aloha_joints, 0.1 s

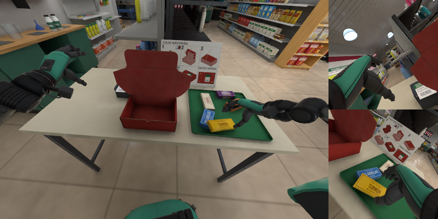R joints 54 114 -67 129 86 -17 22, 416 -379 894, 14 19 -97, 99 6 15, 70, tips 15 4 125, 21 89 126, 4 89 126, -13 90 122, -28 91 108. L joints 33 56 -20 119 13 -29 48, 623 223 1061, 79 -21 -58, -57 14 -81, 96, tips 15 12 123, 21 -106 124, 4 -106 125, -12 -107 122, -28 -104 102. Torso joints 215. Base. Camera 154 -16 1266, 69 -14 -71, -18 -98 3
[0.575, 0.984, -0.348, 2.070, 0.232, -0.509, 0.844, 1.00, 0.015, 0.012, 0.123, 0.021, -0.106, 0.124, 0.004, -0.106, 0.125, -0.012, -0.107, 0.122, -0.028, -0.104, 0.102, 0.940, 1.994, -1.171, 2.245, 1.493, -0.305, 0.383, 0.72, 0.015, 0.004, 0.125, 0.021, 0.089, 0.126, 0.004, 0.089, 0.126, -0.013, 0.090, 0.122, -0.028, 0.091, 0.108, 0.215, 0.000, 0.000, 0.000]

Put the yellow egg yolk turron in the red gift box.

[0.576, 0.983, -0.349, 2.070, 0.232, -0.511, 0.844, 1.00, 0.015, 0.012, 0.123, 0.021, -0.106, 0.124, 0.004, -0.106, 0.125, -0.012, -0.107, 0.122, -0.028, -0.104, 0.102, 0.933, 1.979, -1.178, 2.241, 1.444, -0.301, 0.420, 0.73, 0.015, 0.004, 0.125, 0.021, 0.089, 0.126, 0.004, 0.089, 0.126, -0.013, 0.090, 0.122, -0.027, 0.091, 0.108, 0.215, 0.000, 0.000, 0.000]
